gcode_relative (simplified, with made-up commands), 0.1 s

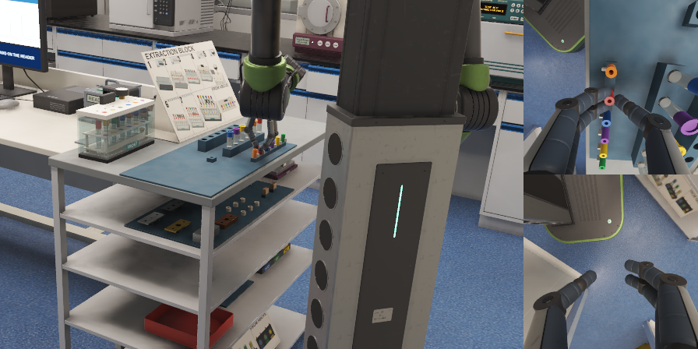R 151 -224 713, 0 0 -100, 100 0 0, 39, tips 0 -29 145, 12 28 147, -12 28 147. L 490 64 907, 0 0 -100, 70 72 0, 4, tips 0 13 146, 12 -8 147, -12 -8 147. Base. Camera -1176 649 1435, 89 -32 -33, -31 -95 7

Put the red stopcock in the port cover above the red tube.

T1 G91 G1 X0.0 Y0.0 Z0.0 A0.0 B0.0 C0.0 S39.6
T2 G91 G1 X0.0 Y-0.1 Z8.0 A0.0 B0.0 C0.0 S0.0
